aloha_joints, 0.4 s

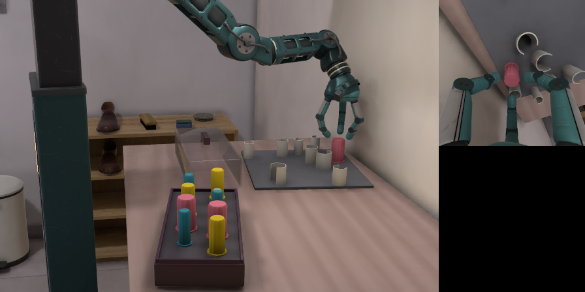R joints -6 41 52 -38 -82 -106, 619 -12 872, 0 0 -100, -39 92 0, 49, tips 0 -33 153, 28 16 152, -28 16 153. Torso joints 722. Base. Camera -190 -1309 1279, 32 90 -29, 94 -33 1
[-0.102, 0.720, 0.911, -0.667, -1.427, -1.845, 0.33, 0.000, -0.033, 0.153, 0.028, 0.016, 0.152, -0.028, 0.016, 0.153, 0.722, 0.000, 0.000, 0.000]

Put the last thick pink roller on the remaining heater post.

[-0.100, 0.737, 0.780, -0.681, -1.338, -1.774, 0.22, 0.000, -0.023, 0.153, 0.022, 0.012, 0.153, -0.020, 0.012, 0.153, 0.722, 0.000, 0.000, 0.000]
